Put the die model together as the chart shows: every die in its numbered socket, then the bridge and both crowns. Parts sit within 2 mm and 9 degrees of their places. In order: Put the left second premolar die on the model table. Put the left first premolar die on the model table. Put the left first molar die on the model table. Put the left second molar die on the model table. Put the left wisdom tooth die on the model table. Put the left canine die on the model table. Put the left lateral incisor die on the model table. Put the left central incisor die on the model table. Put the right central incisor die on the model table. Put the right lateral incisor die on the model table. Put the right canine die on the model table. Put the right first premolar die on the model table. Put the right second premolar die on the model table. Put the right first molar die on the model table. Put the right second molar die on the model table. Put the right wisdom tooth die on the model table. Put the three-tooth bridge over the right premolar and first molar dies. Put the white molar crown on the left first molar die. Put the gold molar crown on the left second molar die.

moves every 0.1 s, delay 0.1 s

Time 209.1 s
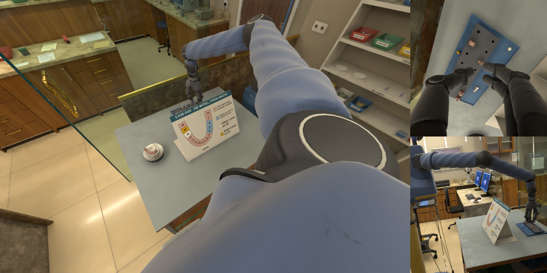C553 R482690478501600498585498447017t500479676i515518678m485519678e551555409 E455552

R505506502
R502504500
hold
hold
hold
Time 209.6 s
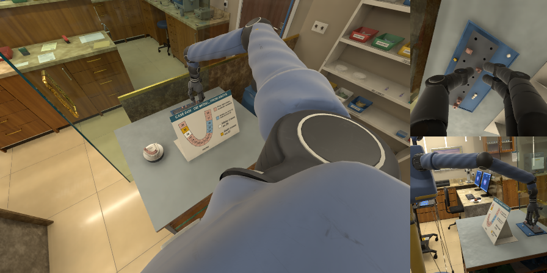C553 R485694480501600499584498447017t500479676i515518678m485519678e550557408 E455552

hold
hold
R500500498
R500503498500501500500
R500507498
R500509498500502501500
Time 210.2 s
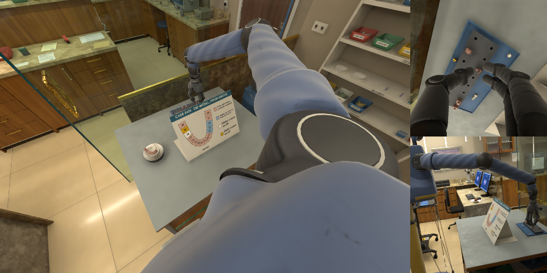C553 R485695480501600498584498446017t500479676i515518678m485519678e550557409 E455552

R500509498
R501508498
R501506498
R501505499
R500502499
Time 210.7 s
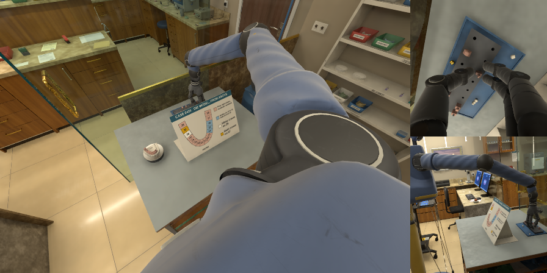C553 R485700480501600498583499445017t500479676i515518678m485519678e549561408 E455552

R499500498
hold
R500499498t500504500i500496500m500495500
hold
Rt500505500i500496500m500494500
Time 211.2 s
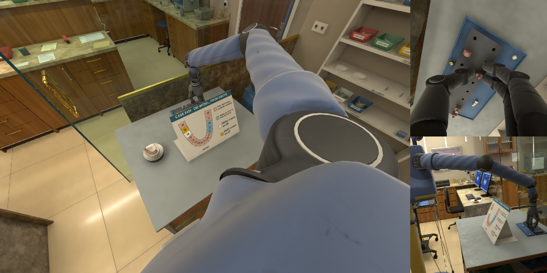C553 R485701480501600498583499445013t500481676i515517678m485517678e548561408 E455552

Rt500504500i500496500m500494499
Rt500502500i500496500m500499499
Rt500499500i500496500
Ri500495501
Ri500496500m500499500
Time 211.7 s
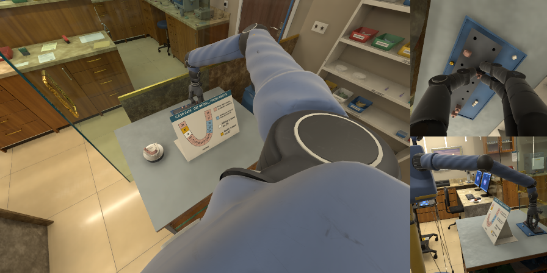C553 R485701480500600499583499445007t500483676i515510678m485515678e548561408 E455552

Rt500502499i500500499
Rt500506498i500500499m500496499
Ri500499498
Ri500499499
Rt500503499m500495498
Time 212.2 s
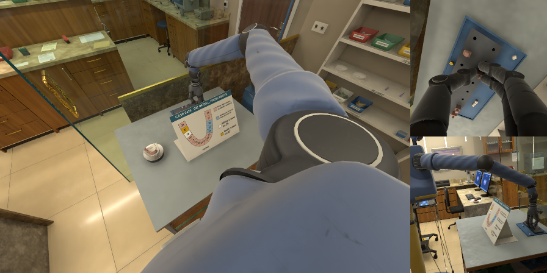C553 R485701480501600498583499445004t500485676i515508677m485515678e548561408 E455552

hold
hold
R500497498
R500495498
R500493498e493499501
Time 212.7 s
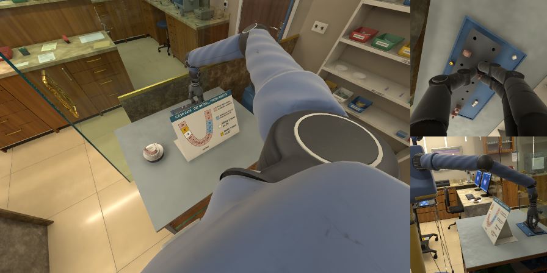C553 R485701480501600498583499445004t500485676i515508676m485515678e548561408 E455552

R500490498
R500486498
R501482498
R498478497
R494475494500499500500
